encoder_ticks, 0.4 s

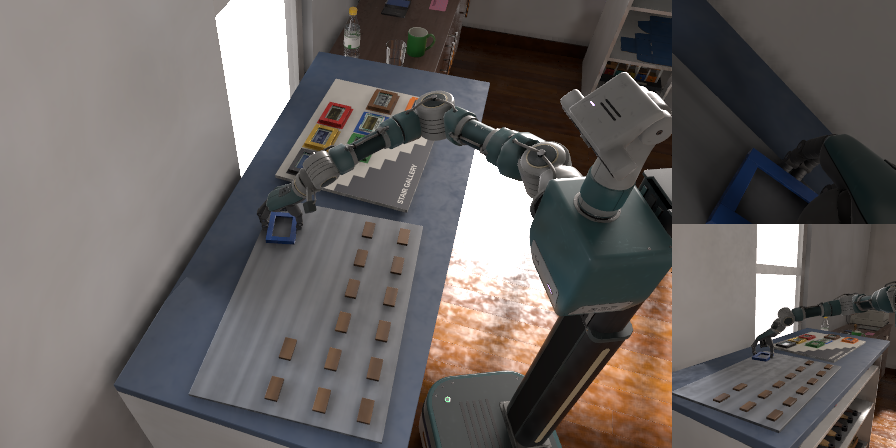R joints 63 64 -76 86 54 -50 44, 617 -370 25, -1 0 -100, 98 -18 -1, 71, tips 15 5 125, 23 91 125, 6 91 125, -10 40 61, -21 39 55. Torso joints 714. Base. Camera 602 616 1144, -8 -65 -75, -99 11 1
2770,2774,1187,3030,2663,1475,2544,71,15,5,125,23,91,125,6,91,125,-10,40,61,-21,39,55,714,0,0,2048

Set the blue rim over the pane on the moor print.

2785,2795,1199,3053,2683,1453,2529,56,16,28,123,23,79,125,6,79,124,-10,41,57,-21,40,52,714,0,0,2048
